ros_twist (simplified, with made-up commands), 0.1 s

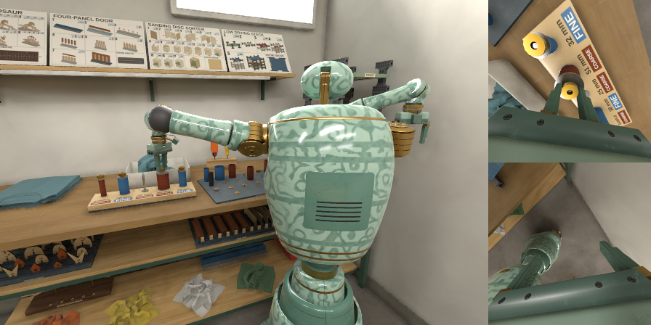R 318 -418 267, 0 0 -100, 0 -100 0, 110. L 298 679 137, 0 1 -100, -92 38 0, 29. Base. Camera -737 209 445, 96 7 -26, 7 -100 -1

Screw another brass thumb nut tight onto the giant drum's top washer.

right_twist: {linear: {x: 0.000, y: 0.000, z: 0.000}, angular: {x: 0.00, y: 0.00, z: 0.00}}
right_gripper: {position: 0.110}
left_twist: {linear: {x: 0.003, y: 0.000, z: -0.001}, angular: {x: -0.01, y: 0.00, z: -0.09}}
left_gripper: {position: 0.020}
cmd_vel: {linear: {x: 0.000, y: 0.000}, angular: {z: 0.00}}
